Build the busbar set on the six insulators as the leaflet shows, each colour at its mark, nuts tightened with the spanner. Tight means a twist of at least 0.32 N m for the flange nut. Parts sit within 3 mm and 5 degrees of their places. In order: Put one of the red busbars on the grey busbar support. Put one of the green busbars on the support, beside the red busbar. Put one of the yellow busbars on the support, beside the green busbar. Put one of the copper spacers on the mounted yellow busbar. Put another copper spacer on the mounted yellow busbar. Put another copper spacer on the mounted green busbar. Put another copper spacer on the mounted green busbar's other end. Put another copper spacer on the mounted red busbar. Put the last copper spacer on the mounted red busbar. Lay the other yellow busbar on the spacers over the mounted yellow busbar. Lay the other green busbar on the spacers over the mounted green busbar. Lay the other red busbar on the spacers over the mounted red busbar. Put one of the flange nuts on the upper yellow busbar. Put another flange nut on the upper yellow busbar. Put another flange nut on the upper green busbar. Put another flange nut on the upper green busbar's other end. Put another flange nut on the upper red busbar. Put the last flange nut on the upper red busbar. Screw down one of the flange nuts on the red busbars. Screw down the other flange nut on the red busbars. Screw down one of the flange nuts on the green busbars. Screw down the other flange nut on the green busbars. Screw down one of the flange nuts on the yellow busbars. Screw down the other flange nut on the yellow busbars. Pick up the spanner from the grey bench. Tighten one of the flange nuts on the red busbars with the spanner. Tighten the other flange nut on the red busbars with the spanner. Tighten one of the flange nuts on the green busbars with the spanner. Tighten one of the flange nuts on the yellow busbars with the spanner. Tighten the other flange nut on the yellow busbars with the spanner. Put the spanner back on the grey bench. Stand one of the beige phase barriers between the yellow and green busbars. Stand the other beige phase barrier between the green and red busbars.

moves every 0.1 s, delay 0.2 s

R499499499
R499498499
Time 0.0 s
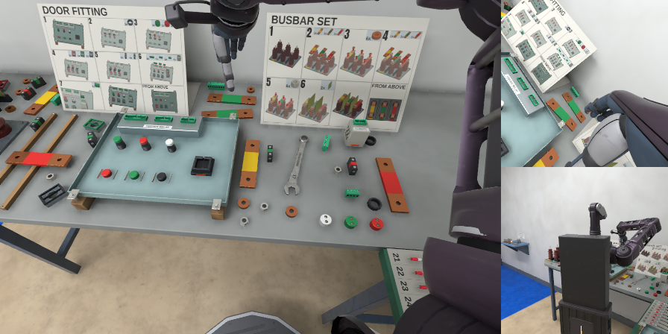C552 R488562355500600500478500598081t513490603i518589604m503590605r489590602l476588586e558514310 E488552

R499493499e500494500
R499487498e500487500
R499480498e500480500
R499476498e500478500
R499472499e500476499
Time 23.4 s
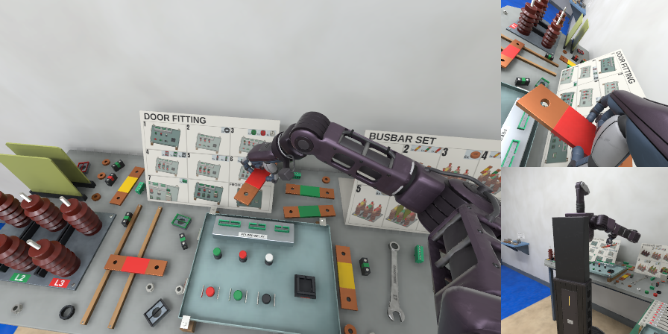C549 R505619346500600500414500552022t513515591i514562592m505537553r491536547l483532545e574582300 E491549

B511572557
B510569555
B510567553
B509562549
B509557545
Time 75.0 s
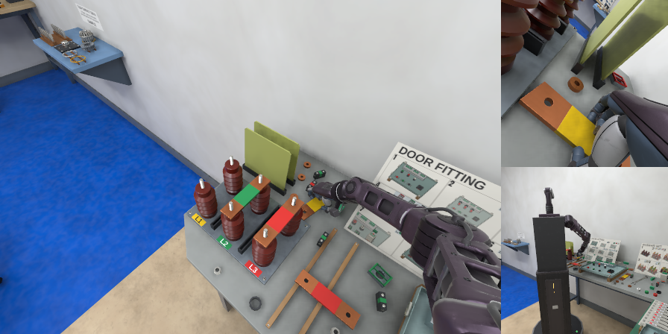C549 R556676363500600500442500581022t513515591i514562591m505537557r492534551l483533547e579595291 E491549

R499489500m500500498r500500498l500500498
R499485500
R499479499t501516495m500501498r500501498l500501499
R499468498e520476501
R500456499
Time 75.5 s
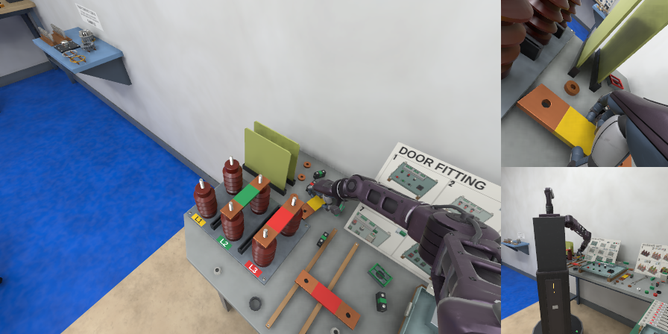C549 R556671363500600500441500581022t514515591i515562592m505537554r492534549l482533544e583592290 E491549

R500446499
R499441498r500501499l500501499
R498437498
R497439499
R495442500
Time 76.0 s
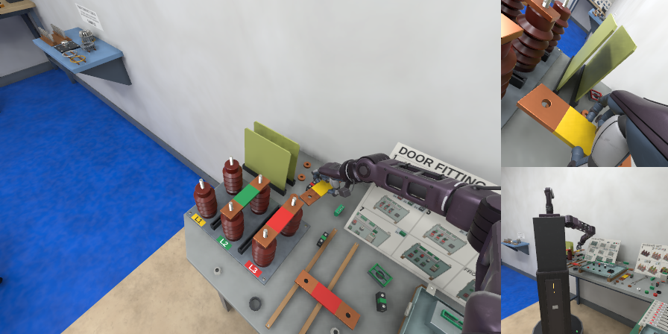C549 R556647362500600500442500581022t513515591i515562592m505538553r492535548l482535543e594576288 E491549

R488448500
R478457500500498500500
R467469501500497500500e493489513
R456480502500496500500e486496518
R447488502500496500500e480503521
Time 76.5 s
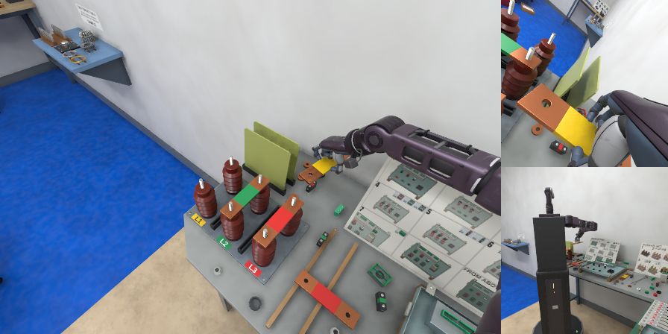C549 R548624363500600500440500580022t513515591i515562592m505538553r492535547l482535543e597567289 E491549

R441493502500495500500e474507524
R440494503500495500500e470505526
R440495502500495500500e467504526
R440495502500496500500e465505524
R440495502500495500500e461504524
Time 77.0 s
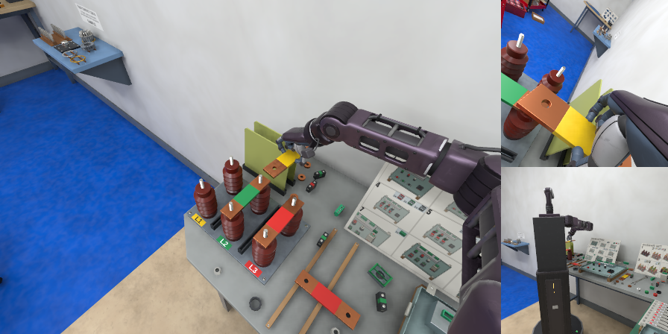C549 R521621365500600500434500575022t513515591i515562592m505538553r492535547l482535543e584569301 E491549

R440496502501495500500e459503522
R440495502501495500500e456501521
R440495502501496500500e454501518
R440495502500495500500e450501516
R446496501500496500500e453500512
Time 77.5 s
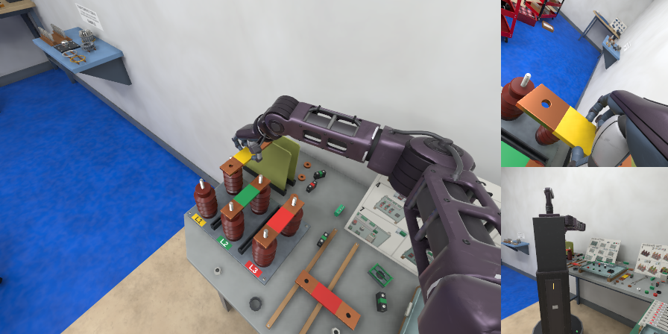C549 R491620366501600500428501569022t513515591i515562592m505538553r492535547l482535543e562571312 E491549

R456496501500496501500e461499508
R470496500e474499504
R486497499501499500500e487499502
Re496499501
hold
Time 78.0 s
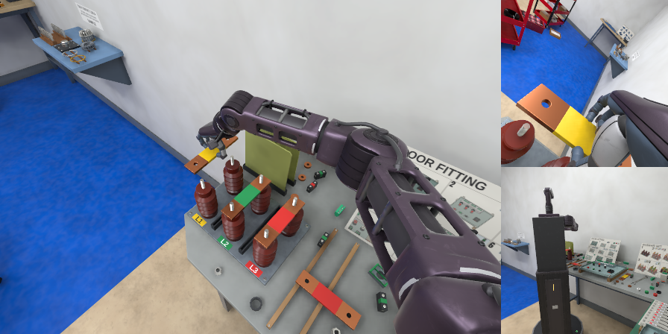C549 R473619367500600499424501566022t513515591i515562592m505538553r492535547l482535543e546571315 E491549

hold
Rt502516495i501485494r499501499
hold
hold
hold
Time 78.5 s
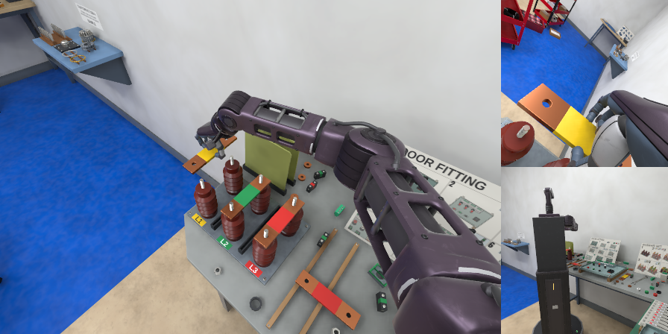C549 R473619367501600500425500566022t514515591i514562592m505538553r491536547l482535543e546571315 E491549

hold
R499498498i503485494l501498502
hold
hold
Rl501499502
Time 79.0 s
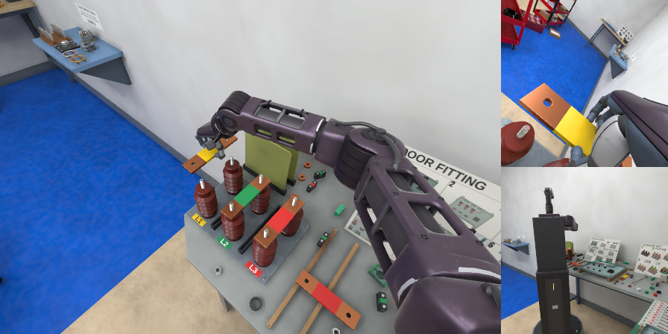C549 R473619367500600500425500566022t514515591i514562592m505538553r491536547l482533544e546571315 E491549

Rl501499501
hold
hold
hold
hold
R503508497499500501500
